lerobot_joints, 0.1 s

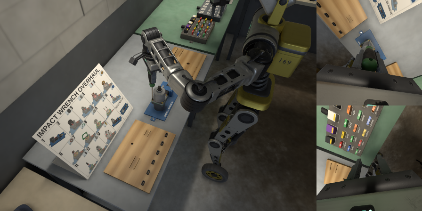R joints 103 93 -100 115 -90 93 -107, 329 -430 190, 0 0 -100, -77 -64 0, 46. L joints 93 63 -82 101 -87 100 -96, 436 318 243, 1 1 -100, 72 -70 0, 32. Torso joints 482. Base. Camera 126 927 911, 26 -56 -79, -91 -42 0
{"right_j1.pos": 103.0, "right_j2.pos": 93.0, "right_j3.pos": -100.0, "right_j4.pos": 115.3, "right_j5.pos": -89.6, "right_j6.pos": 92.9, "right_j7.pos": -107.3, "right_grip.pos": 42, "left_j1.pos": 93.2, "left_j2.pos": 63.1, "left_j3.pos": -81.8, "left_j4.pos": 101.4, "left_j5.pos": -86.9, "left_j6.pos": 100.3, "left_j7.pos": -95.6, "left_grip.pos": 29, "t1.pos": 482.3, "forward.pos": 0.0, "left.pos": 0.0, "turn_left.pos": 0.0}

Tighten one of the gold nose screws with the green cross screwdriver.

{"right_j1.pos": 103.0, "right_j2.pos": 93.0, "right_j3.pos": -100.0, "right_j4.pos": 115.3, "right_j5.pos": -89.6, "right_j6.pos": 92.9, "right_j7.pos": -107.3, "right_grip.pos": 42, "left_j1.pos": 92.1, "left_j2.pos": 63.3, "left_j3.pos": -80.6, "left_j4.pos": 101.6, "left_j5.pos": -87.2, "left_j6.pos": 100.4, "left_j7.pos": -124.6, "left_grip.pos": 0, "t1.pos": 482.2, "forward.pos": 0.0, "left.pos": -0.1, "turn_left.pos": 0.0}
